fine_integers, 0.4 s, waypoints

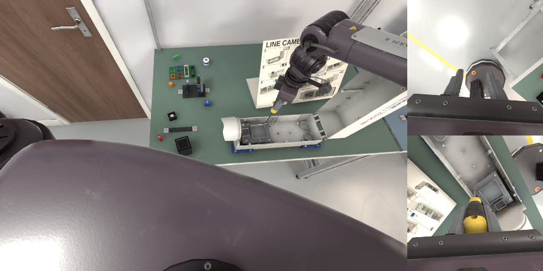R 560 -110 1047, 0 1 -100, -99 12 0, 31. L 108 539 1054, -1 0 -100, 87 -50 0, 44. Base. Head 20 66. Camera 109 24 1600, 38 14 -91, 34 -94 0
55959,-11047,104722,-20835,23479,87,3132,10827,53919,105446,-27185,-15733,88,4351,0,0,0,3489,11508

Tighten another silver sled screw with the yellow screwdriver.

56204,-11213,104452,-8257,30314,-17,0,10825,53923,105438,-27245,-15876,152,4351,-4,-30,0,3480,11506
